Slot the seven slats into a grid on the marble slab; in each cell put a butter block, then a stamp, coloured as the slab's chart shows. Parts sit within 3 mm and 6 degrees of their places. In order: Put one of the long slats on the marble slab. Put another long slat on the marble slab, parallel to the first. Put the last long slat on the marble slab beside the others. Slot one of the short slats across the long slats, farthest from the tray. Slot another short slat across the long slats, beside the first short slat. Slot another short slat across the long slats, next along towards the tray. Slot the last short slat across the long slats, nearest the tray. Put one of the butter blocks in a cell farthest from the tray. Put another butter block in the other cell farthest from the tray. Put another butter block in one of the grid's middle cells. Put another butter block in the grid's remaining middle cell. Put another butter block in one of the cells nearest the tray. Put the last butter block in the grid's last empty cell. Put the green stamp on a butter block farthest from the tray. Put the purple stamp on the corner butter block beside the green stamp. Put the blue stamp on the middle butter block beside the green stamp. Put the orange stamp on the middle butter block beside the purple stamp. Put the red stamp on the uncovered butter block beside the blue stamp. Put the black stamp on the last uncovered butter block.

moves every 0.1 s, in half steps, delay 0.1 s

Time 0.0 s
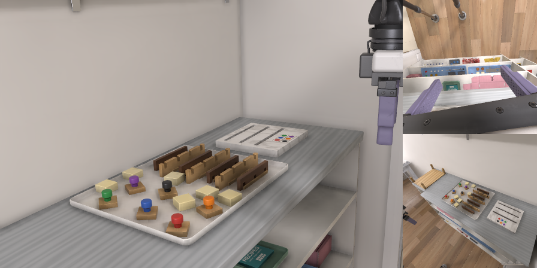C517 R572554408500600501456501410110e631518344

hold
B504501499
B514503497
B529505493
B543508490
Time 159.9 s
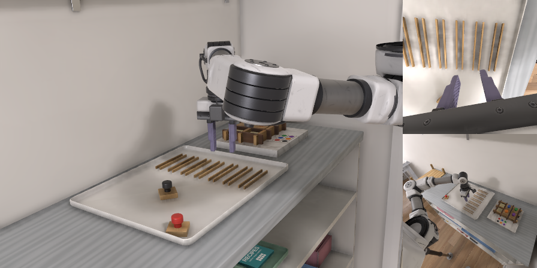C517 R509589494501600500594500467038e520533407

R454504399499490498500
R454504399500488500500e550520429
R456504398500488500500e552518435
R456504398498490501500
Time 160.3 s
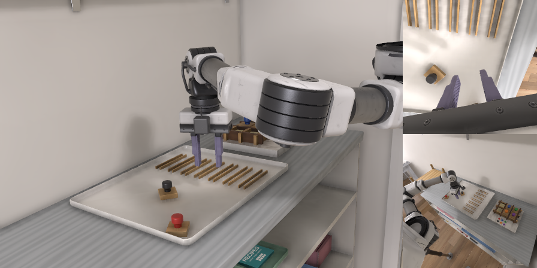C517 R500590473501600501597499475038e530536390

R454504399498490501500
R455506401500490500500
R455512401500488500500
R460518409500490500500
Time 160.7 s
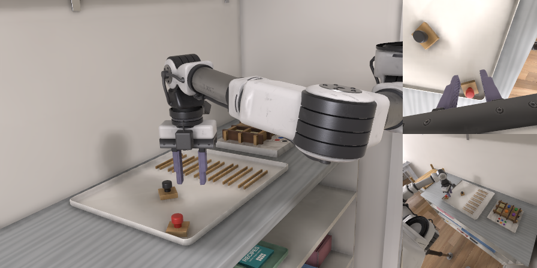C517 R490591451501600501598499482038e541538379

R467524424500492500500
R478528450
R488526472498496501500
R493516488498498501500
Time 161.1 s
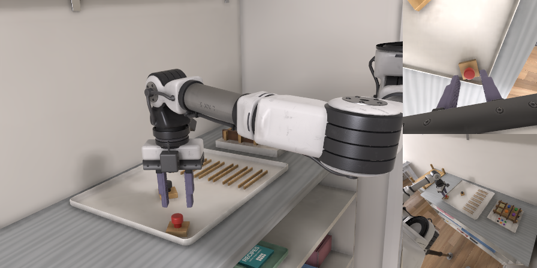C517 R484596438501600501599499486038e547542373

hold
hold
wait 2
R500514500
R500526500
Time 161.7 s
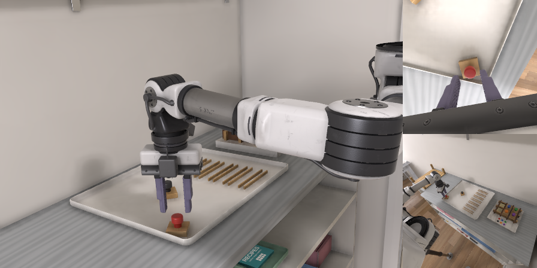C517 R484598437501600501599499487038e548542373

R500530500
R500524500500500500476
R500516500
R500508500
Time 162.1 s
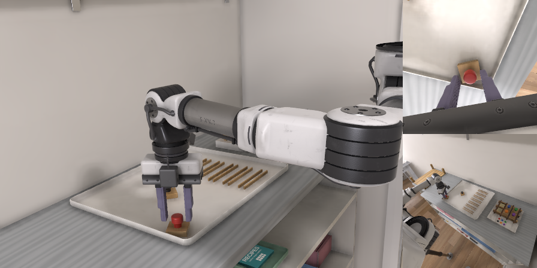C517 R484603437501600501599499487038e548545373

hold
hold
hold
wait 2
R500480500
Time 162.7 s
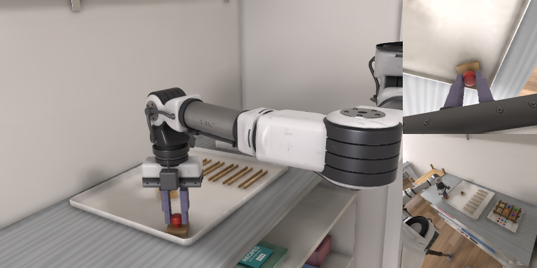C517 R484604437501600501599499487022e548545373

R502458503
R506446522500502500500
R514450545499506498500
R522460573497508499500
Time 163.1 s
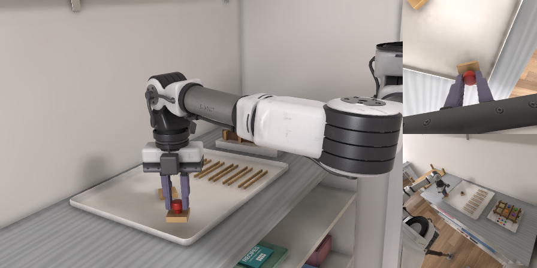C517 R485595440501600501599499486022e547542374

R529472593497510499500
R532484602496510498500
R534492604498510497500e444494554
R534494604499512498500
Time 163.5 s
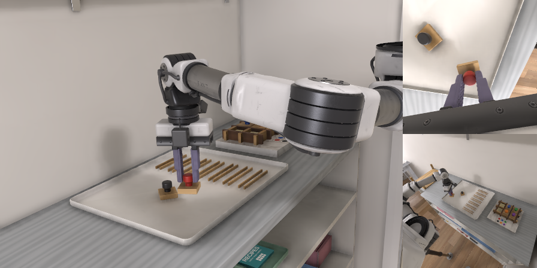C517 R491590459502600498598498479022e538536382

R534494604499512498500
R534492604497512499500
R532492605497510499500
R532492605497510499500
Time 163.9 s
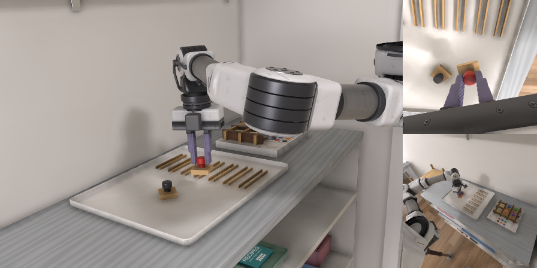C517 R498589480502600496596496471022e526534395

R534492604499510498500
R534490604499512498500
R534490604499512498500
R534490604497510499500
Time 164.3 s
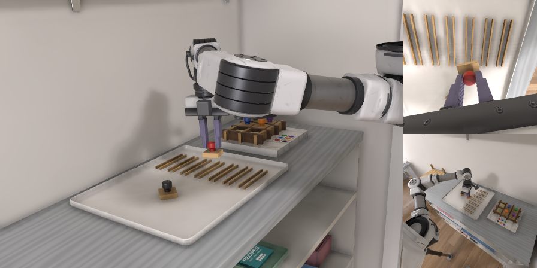C517 R505587502503600493593495464022e517531414

R534490604497510499500
R532490605497512499500
R532492605499512498500
R534492604499510498500
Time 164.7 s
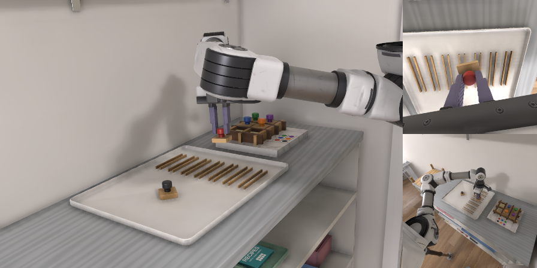C517 R511585524503599490590493457022e511529437

R532492602497510499500
R532492602497512499500
R534494604497512499500
R534498604497510499500
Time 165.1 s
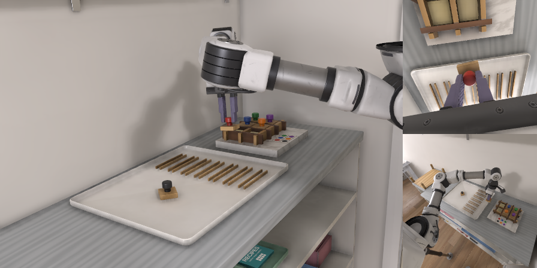C517 R518584546504599488586490450022e512528460

R532504602498510501500
R528514591500510500500
R524522577500508500500
R515526552500506500500
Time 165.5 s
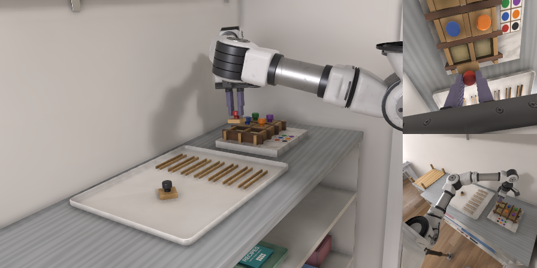C517 R525585566503599485582489444022e518530482

R509526530
R503516512
hold
hold
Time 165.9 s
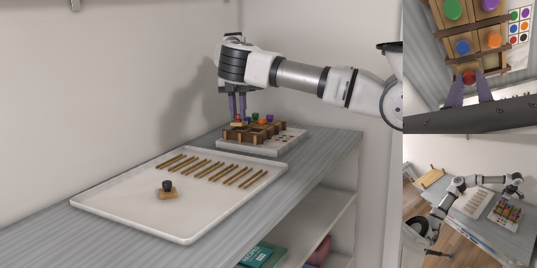C517 R526590572502599485581489442022e521533490

hold
R499506498
R499512498
R499512498
R500508500
R499504503
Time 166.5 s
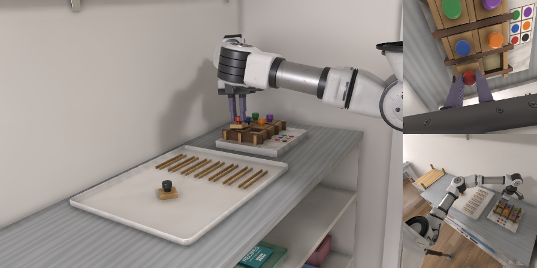C517 R526591571502599485581489442022e521533490

R499502506
R498506504503500501500
R500510500508500502500
R500514496518500503500
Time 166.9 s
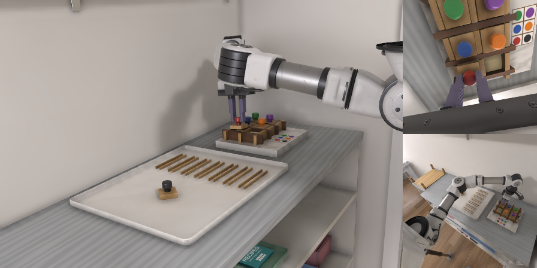C517 R526592572502599486581490442022e521534490

R499514491524500504500
R500508493515500502500
hold
hold
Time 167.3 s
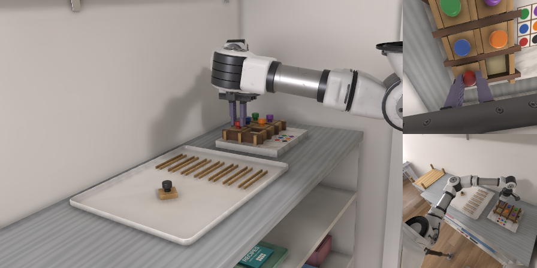C517 R526595571500600499581499442022e516535482

hold
R500500500500500500516
hold
hold
hold
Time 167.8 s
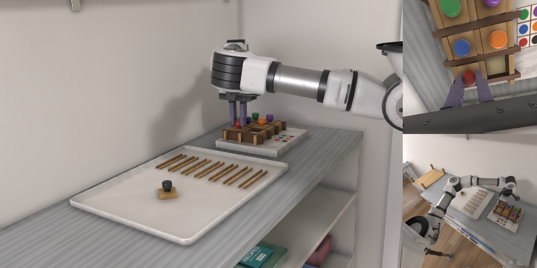C517 R526595571500600499581499442022e516535482

hold
hold
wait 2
R494486490500502500500
R487470475500506500500
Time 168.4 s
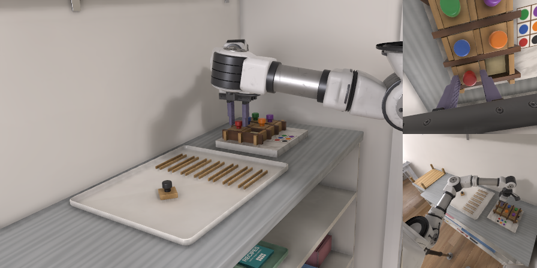C517 R526595571500600498581499442038e516535482

R472466447500512500500
R458472425500518500500e477494425
R449484409500520500500
R447494406499520498500
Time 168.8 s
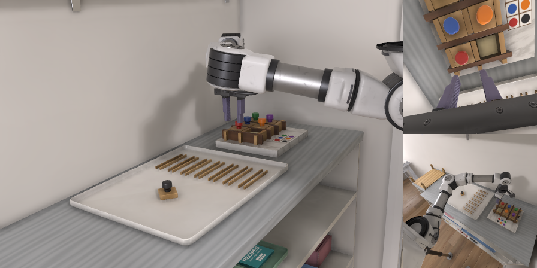C517 R521589561500600499576499435038e513532472

R447500403499522498500
R447504403500522500500
R446506404500522500500
R446506404500522500500
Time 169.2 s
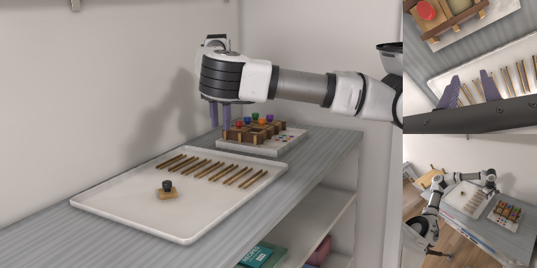C517 R510588541500600500565499424038e510533451

R447506403497522499500
R447506403497522499500
R447506403500522500500
R446506404500520500500
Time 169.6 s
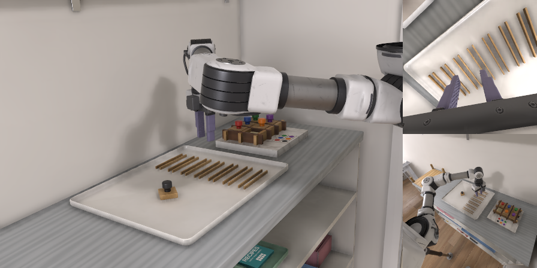C517 R499589521501600499552499414038e511535432

R446504404500520500500
R446504404500522500500
R447508403500522500500
R449512407499522498500
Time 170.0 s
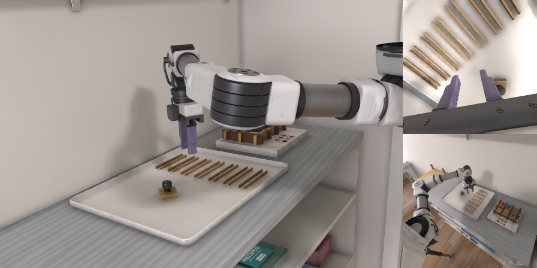C517 R487590501501600500538500407038e515538415

R453520416497520499500
R459526429498516501500
R472528451500510500500
R486526473500506500500
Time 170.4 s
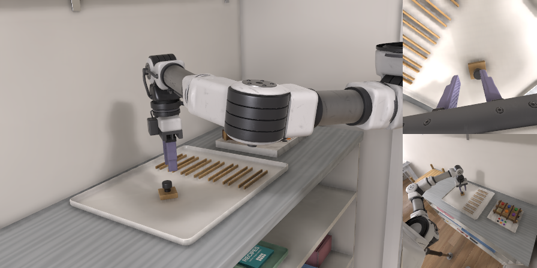C517 R477594483501600500524500403038e520541404

R494516490
hold
hold
hold
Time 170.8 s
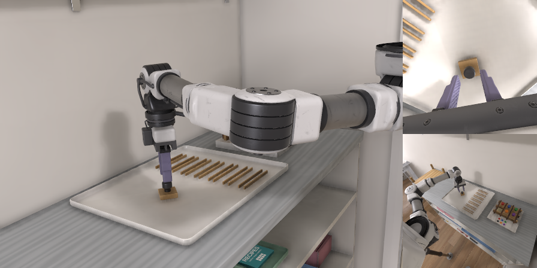C517 R476598480501600500522500402038e521543402

R500514500
R500526500
R500530500
R500526500500500500476
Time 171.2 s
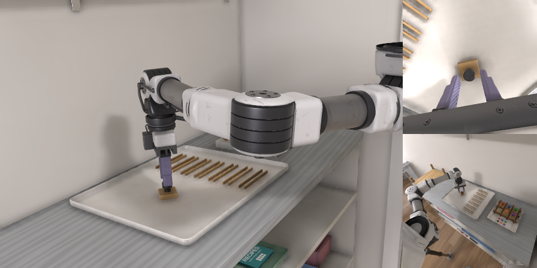C517 R476601480501600500522500402038e521544402

R500516500
R500508500
hold
hold
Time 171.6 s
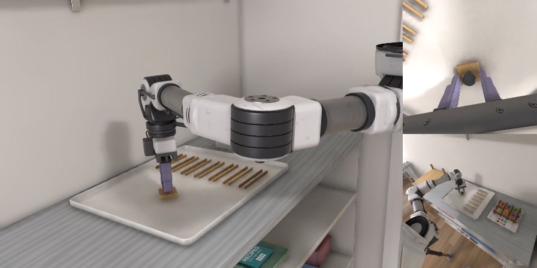C517 R476604480501600500522500402028e521546402

hold
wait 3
R500480500
R502458503
R513448518500496500500
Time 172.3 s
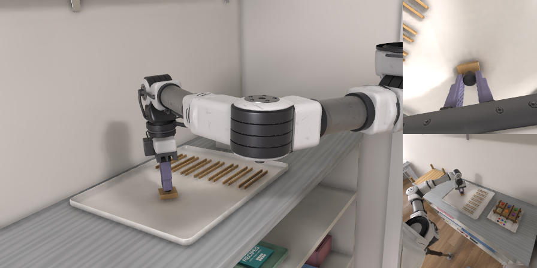C517 R476603480501600500522500402022e521545402

R527450535498492501500
R543460558497486502500e483478537
R554470577497482502500
R561482584497478502500
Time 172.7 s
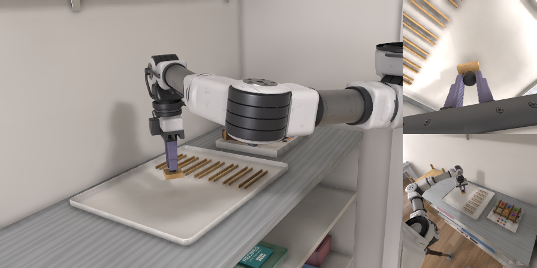C517 R481593486500600499527499404022e519539406

R562486586497478502500
R562488586497478502500
R562488586497480499500
R564490585497480499500
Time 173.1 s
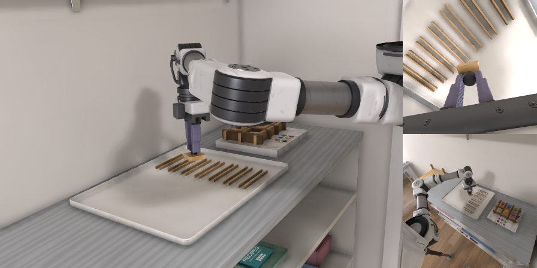C517 R493589504499600495542496409022e514535419

R562490586497478502500
R562488586497478502500
R562486586497480499500
R562488586497480499500
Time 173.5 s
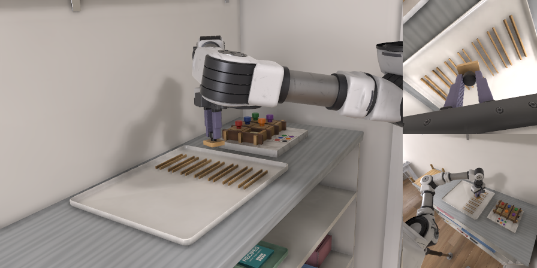C517 R507587522499600492556494417022e511531437

R564488585496478500500
R564488585496478500500
R565490587497478499500
R562496586498480501500
